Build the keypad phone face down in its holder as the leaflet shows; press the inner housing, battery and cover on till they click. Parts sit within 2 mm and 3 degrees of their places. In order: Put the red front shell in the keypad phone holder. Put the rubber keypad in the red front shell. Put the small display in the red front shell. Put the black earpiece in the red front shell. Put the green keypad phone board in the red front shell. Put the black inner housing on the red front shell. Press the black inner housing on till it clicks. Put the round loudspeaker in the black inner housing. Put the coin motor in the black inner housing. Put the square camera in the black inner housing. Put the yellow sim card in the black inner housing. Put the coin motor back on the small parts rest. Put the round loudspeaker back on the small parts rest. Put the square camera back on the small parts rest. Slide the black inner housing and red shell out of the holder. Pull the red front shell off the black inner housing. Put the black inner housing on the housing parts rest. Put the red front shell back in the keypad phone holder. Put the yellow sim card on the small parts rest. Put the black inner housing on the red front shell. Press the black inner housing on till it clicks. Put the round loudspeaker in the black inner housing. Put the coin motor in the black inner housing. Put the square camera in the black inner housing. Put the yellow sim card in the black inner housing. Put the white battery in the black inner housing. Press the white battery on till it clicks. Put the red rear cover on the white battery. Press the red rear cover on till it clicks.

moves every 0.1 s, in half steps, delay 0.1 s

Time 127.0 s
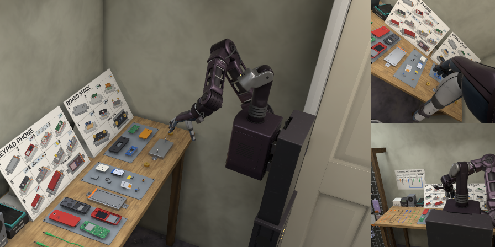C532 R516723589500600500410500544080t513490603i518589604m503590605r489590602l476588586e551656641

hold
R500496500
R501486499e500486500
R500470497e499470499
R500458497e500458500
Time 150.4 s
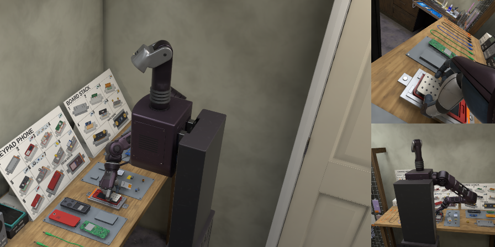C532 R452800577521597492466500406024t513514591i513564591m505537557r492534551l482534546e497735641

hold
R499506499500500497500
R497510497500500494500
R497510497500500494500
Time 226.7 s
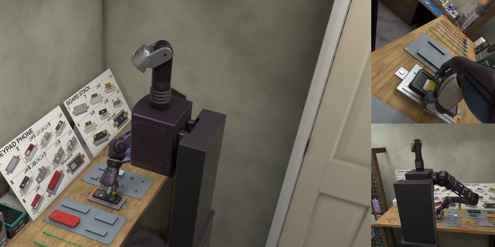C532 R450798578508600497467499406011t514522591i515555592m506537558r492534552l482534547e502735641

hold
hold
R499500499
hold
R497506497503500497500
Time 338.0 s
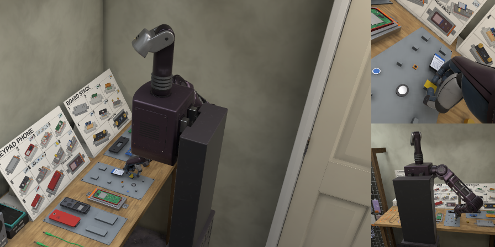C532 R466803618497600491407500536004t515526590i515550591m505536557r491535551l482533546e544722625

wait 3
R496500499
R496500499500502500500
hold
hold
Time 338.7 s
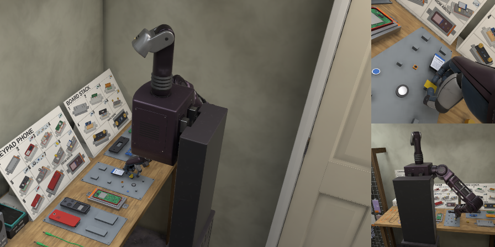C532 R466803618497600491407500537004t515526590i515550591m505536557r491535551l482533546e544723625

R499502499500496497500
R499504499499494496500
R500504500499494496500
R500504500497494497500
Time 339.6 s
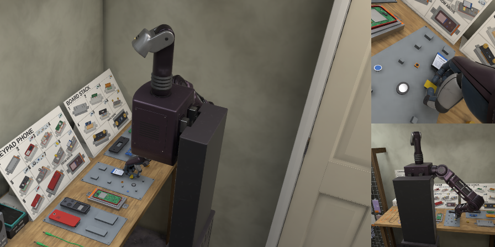C532 R466804618500599490405503532004t515526590i515550591m505536557r491535551l482533546e541721628

Rt499500500i500499500
Rt500498500i500502500
Rt500495501i499505500
Rt500497500m500500501r500500501l500500501
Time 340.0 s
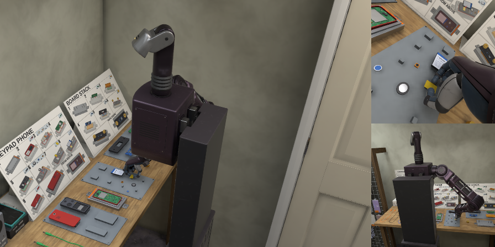C532 R466804618500599490405503532005t514525590i515551591m505536557r491535551l482533546e541721628

Ri499504500m500500503r500499502
Ri500502500m500500504r500499503l500500502
hold
Rm500500502r500500502
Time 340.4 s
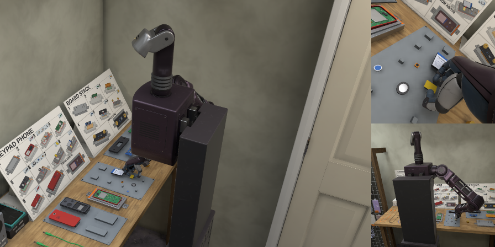C532 R466804618500599490405503532010t514523591i514556592m505536560r491534553l481533547e541721628

Rr500500502l501500501
Rl501500501
Rl501500501
Rl500500501
R497490497500496500500t499490501i498512500m500500501
R496472496500492500500t498483504i498517504
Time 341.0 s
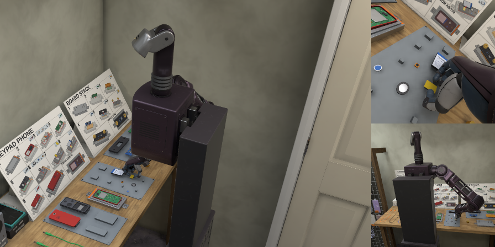C532 R466803618500599490405503531014t514521591i514559592m505536562r491534555l482533549e541721629

R486464486499482501500
R471468470497472500500
R459476461497466500500i500502500
R454486456496462501500t500499500
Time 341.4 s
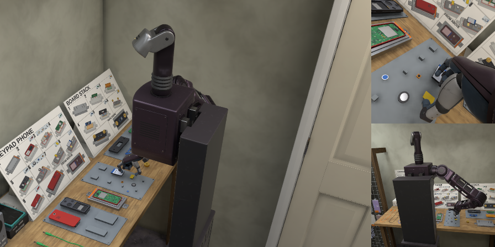C532 R462797614501599489401503517035t512507594i513573596m505536563r491534555l482533550e538717634

R452494454496462501500
R454496453494462500500
R454498453496462499500
R451498453497462500500
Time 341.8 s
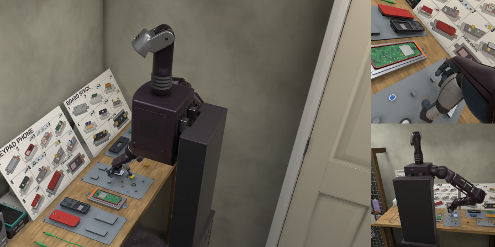C532 R451796603505599487401503485036t512506594i513573595m505536563r491534555l482533550e522719641

R452498452494462500500
R452498452494462500500
R452500454496462499500
R454500453496462499500
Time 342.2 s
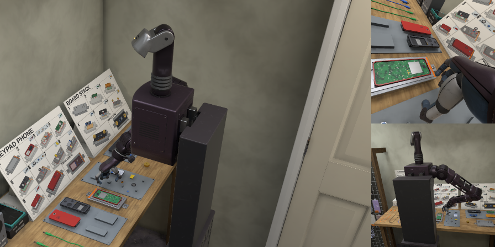C532 R441796593509599486410502457036t512506594i513573595m505536563r491534555l482533550e506721643

R454498453496462499500
R452498452496462499500
R454498453496462499500
R454498450497462497500
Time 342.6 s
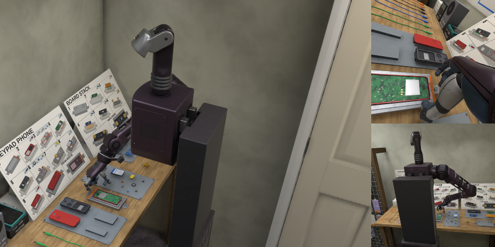C532 R432796584513598486423501436036t512506594i513573595m505536563r491534555l482533550e492721642

R454498450499462499500
R455498452497462497500
R457498453497464497500
R455498452497464497500
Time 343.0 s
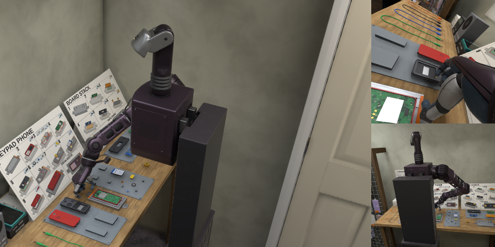C532 R423796574519598488444501417036t512506594i513573595m505536563r491534555l482533550e474722635

R455498454499466499500
R462498459499470499500
R475498472499478499500
R489498486
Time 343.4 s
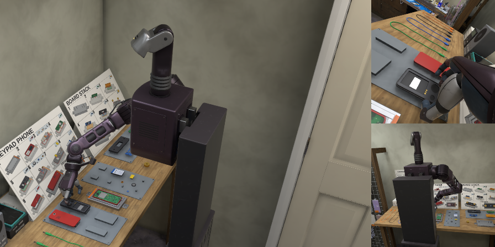C532 R413796565523597492466500406036t512506594i513573595m505536563r491534555l482533550e459724622

hold
hold
hold
hold
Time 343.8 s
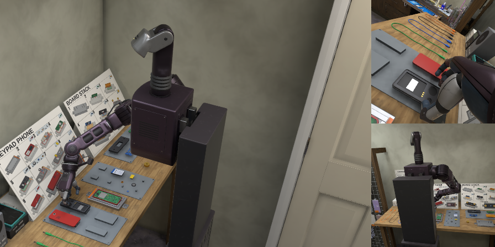C532 R413795565523597492467500406036t512506594i513573595m505536563r491534555l482533550e459724621

R503500497
hold
hold
hold
R507512496
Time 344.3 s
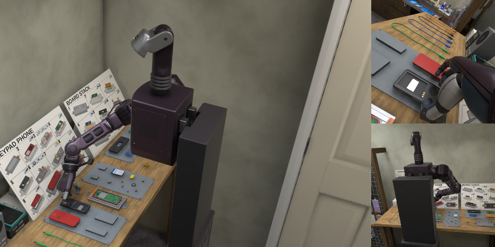C532 R413796565523597492467500406036t512506594i513573595m505536563r491534555l482533550e459724621

R511522494500498500500
R511524494
R507524496
R503520497
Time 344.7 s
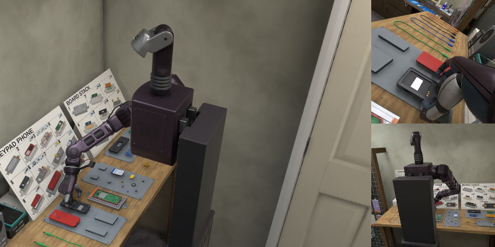C532 R415800564523597492468500405036t512506594i513573595m505536563r491534555l482533550e460726619

R501514496
R500508497
hold
R501500499
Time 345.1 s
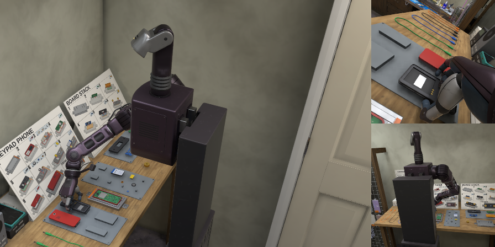C532 R415803564523597492468500405036t512506594i513573595m505536563r491534555l482533550e460727618

hold
Rt500503497i500495496
Rt500505496
Ri500496497
Rt501504499i501496500
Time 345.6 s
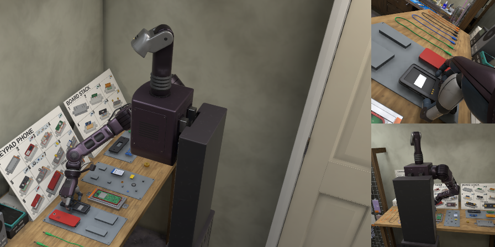C532 R416803564523597492468500405031t513509592i513569592m505536563r491534555l482533550e460727618

Rt501505500i501495500
Rt501505500i500500499
Rt500502499i500498499
Rt500504499i500495499m500500498r500500498l501500499
Rm500500497l501500498
Rr500500497
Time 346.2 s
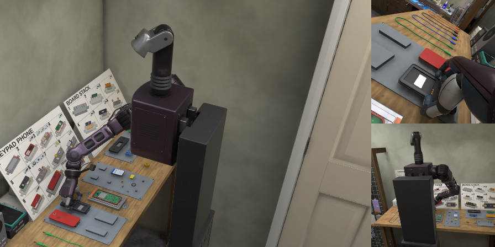C532 R416803564523597492468500405026t513513591i513567591m505536561r491534554l482533549e460727618

Rt500504499m500500497l500500498
Rr500500498l500500498
Rm500500497r500500498
R500500497r500500498l500501498
R500492497
R501482499m500500498r500500498l500501498
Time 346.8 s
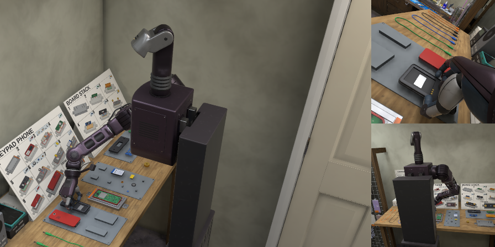C532 R416802564523597492468500405026t513513591i513567591m505536557r492534551l482534546e460727618

R511472503e504482530
R525470512
R547476522500502500500t499504499m500501499r500501499
R568486532
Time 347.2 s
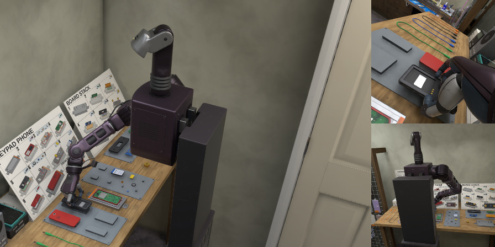C532 R419797566523597492468500405026t513513591i513567592m505536555r492534549l482534544e464724627

R582494540
R589496545
R580498539
R566500530m500501499r500501499
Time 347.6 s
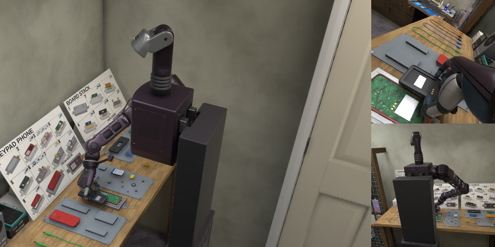C532 R436795575522597492467500406026t513513591i513567592m505537554r492535548l482534544e478721638

R545506520
R524508510
R510506504
hold
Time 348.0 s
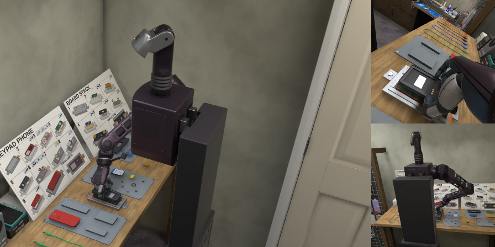C532 R445796579523597492467500406027t513513591i513567592m505538553r492535548l482534544e483720641

hold
hold
R500506497499502496500
R500514497496502493500e490506493
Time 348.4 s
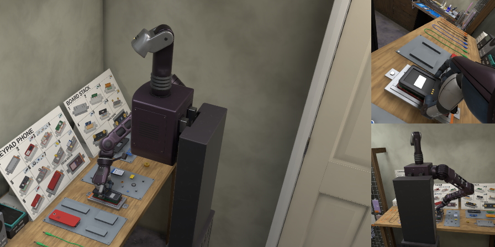C532 R445797579524597491467500406027t513513591i513567592m505538553r492536548l482534544e483720641

R500514497496502493500
R499512499
R501510499499500499500
R501506499
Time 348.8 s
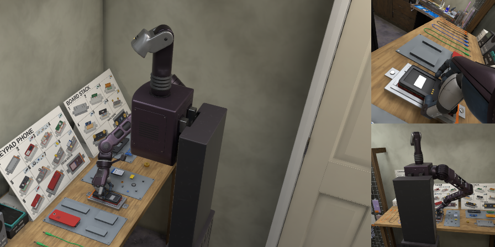C532 R445800579527596489466499406027t513513591i513567592m505538553r492536548l482534544e482721639

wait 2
Rt500503500i501495499
Rt500501500i500498500
Rt499499500i500501500
Rt499497501i499504501
Rt500496501
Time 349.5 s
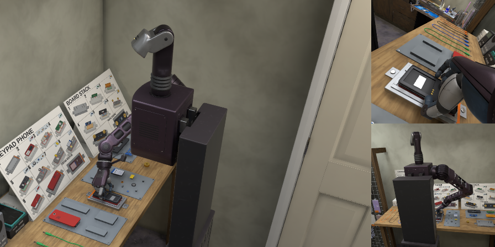C532 R445800579527596489466499406029t512512591i513568592m505538553r492536548l482534544e482722639

Ri500503501
Rm500499504r500498502l500499503
R500500497m500500505r500499505
Rt500499500m500500505r500499505
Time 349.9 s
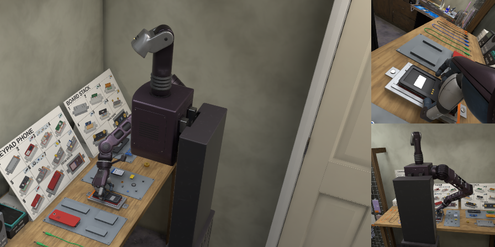C532 R445800579527596489466499406033t513509592i513571593m505537555r492534549l482534545e482722639

Rm500500505l500500501
Rm500499504r500499502l500500501
Rr500500502l500500501
Rr500500502l500500501
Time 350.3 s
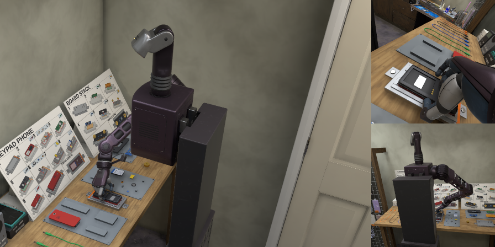C532 R445800579527596489466499406033t512508592i513571593m505537562r492534554l481533547e482722639

R500498497m500500501l501499503
R500486497
R500476500
R500482500
R500494497
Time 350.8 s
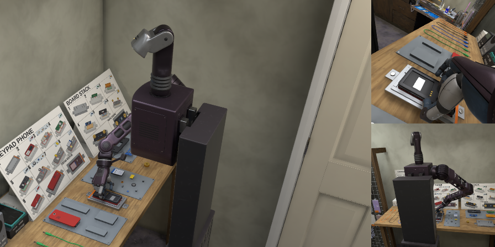C532 R445797579527596489466499406033t512508592i513571593m505537562r492534555l482532550e482720640

R500498497
hold
Rt501505499i501494498
R499502499501500504500t501512499i501488499
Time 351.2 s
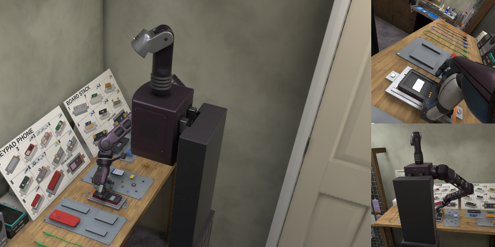C532 R445797579527596489466499406032t513509592i513569592m505537563r492534555l482532550e482720641

R500504497503500509500t501511499
R500506497506500511500t500504499i500495500
R500508497508500517500i500497500
R501508496510498521500t500499500
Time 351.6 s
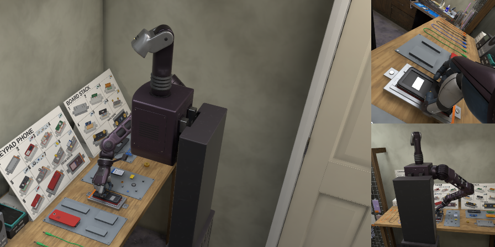C532 R445798579520598492466499406018t513518590i514560592m505537563r492534555l482532550e483720641

R501508496510498521500t500501500
R500506497506500514500t501503500
Rt501505499i501494498m500500499r500500499l500500499
Rt501502500i500500499m500499500r500500501l500501500
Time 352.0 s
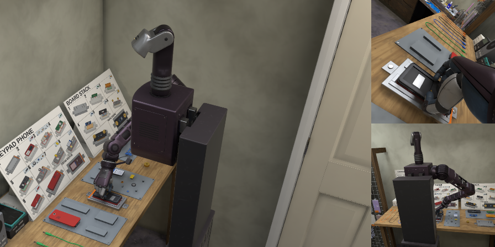C532 R445800579508600497467500406014t514520590i514557592m505537562r492534555l482532550e486720641

Ri500501500m500499500
Rm500500501r500500501
R500506500
R500512500l500499500
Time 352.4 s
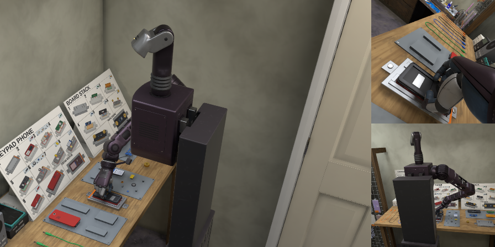C532 R445800579508600497467500406013t514521590i514557591m505536563r492534556l482533550e486720641

R500514497
R500514497
R501514499
Rt499500501
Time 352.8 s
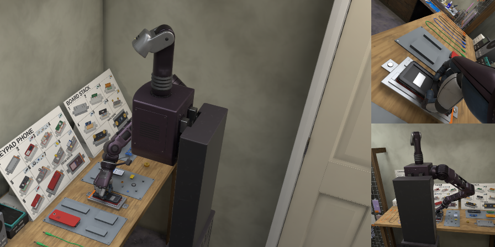C532 R444801579508600497466500406013t515521589i515557590m505536563r492534556l482532550e486721641

Ri499502502
Rt499499502
hold
Ri499502502
R501510499t499497502i499504502
R503496500t499496503
R508482509500500497500i499505502
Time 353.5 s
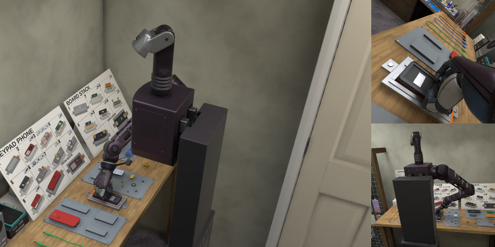C532 R444801579508600497466500406012t514522589i514557591m505536563r492534556l482532550e486721641

R524476530499500496500
R543478553499500496500t500500499i500500499
R557488570497500494500i500498499
R562496577499498493500
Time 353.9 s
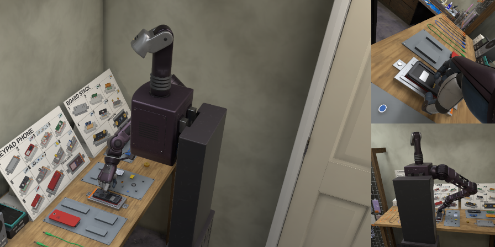C532 R451797588511599496466500406018t513518591i514561592m505536563r492534556l482532550e494713648

R560502575499498493500
R556506568497500494500i500499500
R541514550497500494500
R524518530
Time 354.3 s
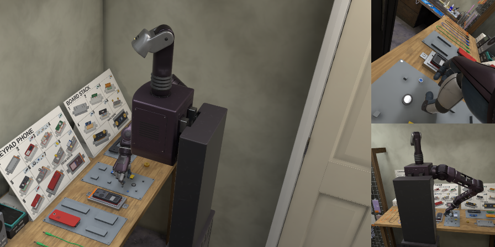C532 R463797602514599495467500406016t514519591i514560592m505536563r492534556l482532550e503708651

R510514513
R503504503501500499500
hold
hold
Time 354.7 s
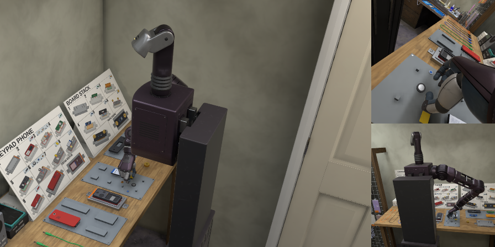C532 R466799607516599494467500406016t514519591i514559592m505536563r492534556l482532550e504708651

R509510494
R517520492
R514524492
R509524494
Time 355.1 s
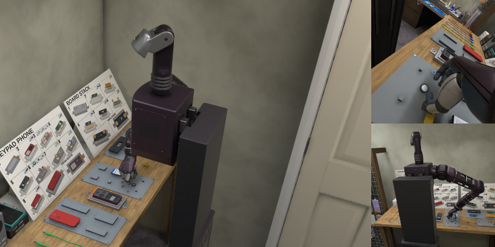C532 R469802606516598494467500406016t514519591i514559592m505536563r492534556l482532550e505710650

R503520497
R500516497
hold
hold
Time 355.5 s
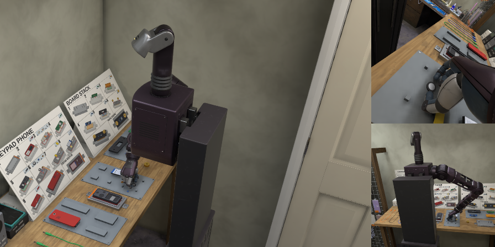C532 R469806605516598494467500406016t514519591i514559592m505536563r492534556l482532550e505713649

hold
hold
Rt501505500i501495500
hold
Ri501495500
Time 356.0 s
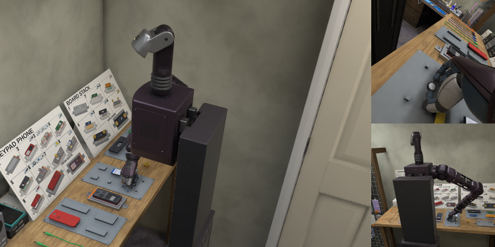C532 R469806605516598494467500406011t514522591i515556592m505536563r492534556l482532550e505713649

Rt500502500i500495500
Rt500502500i500495500
Rt500501500i500499500
R500502500t500500499i500498499m500500499r500500499l500501499
Rm500500497r500500498l500501498
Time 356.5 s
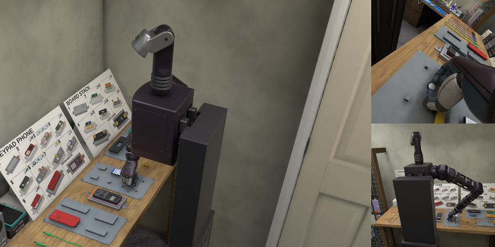C532 R469806605516599494467500406008t514524591i515552592m505536563r492534556l482532550e505713649

Rt500501499i501496499r500500497
R500500497m500500497l500500498
hold
Rr500501499
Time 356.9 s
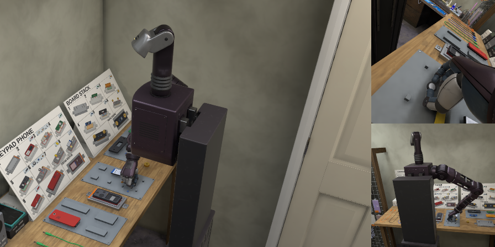C532 R469806605516599494467500406008t514524590i515552592m505537560r492534553l482533548e505713649

Rm500500499
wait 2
R500490497
R499480496
R489470489
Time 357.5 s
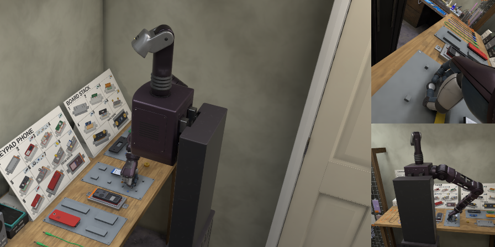C532 R469805605516599495467500406007t515524591i515552592m505537558r492534552l482533547e505711649

R478466480
R465472470
R456482461
R451488456
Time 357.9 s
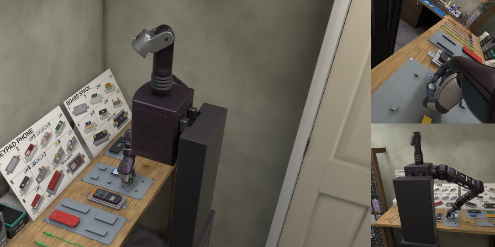C532 R464799601516599495467500406007t515524591i515552592m505537558r492534552l482533547e501711650

R451492453
R452494454
R452496457
R452496454
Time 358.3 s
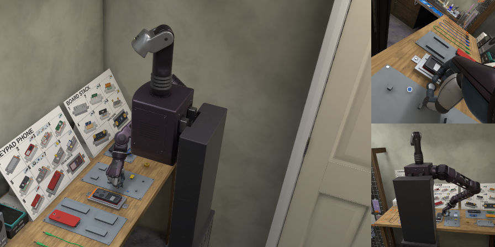C532 R453797591517598494467500406007t515524591i515552592m505537558r492534552l482533547e493715646

R451496456e453514481
R452496454
R454496459
R466500469
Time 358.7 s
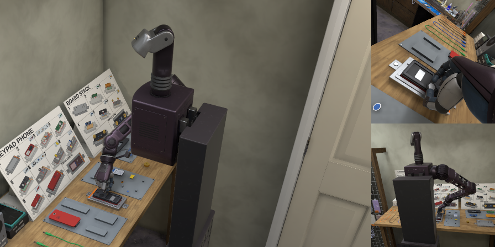C532 R443797582517598494467500406007t515524591i515552592m505537558r492534552l482533547e483719642

R480506480
R490506490
hold
hold
